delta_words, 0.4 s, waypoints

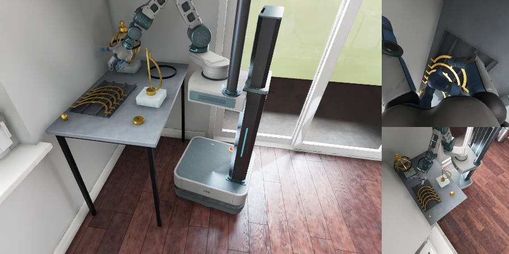R -427 559 1249, -57 82 9, 68 53 -51, 84, tips 0 -126 136, 22 0 158, 0 -23 99, -22 0 158. Base. Camera 1457, 1 62 78, 100 -2 0

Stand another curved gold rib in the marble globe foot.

R left 19 down 66 near 8 tipaway 14 ccw 15 tipright 1 open 1t500500500i500500500m500500501r500500500 B500500500
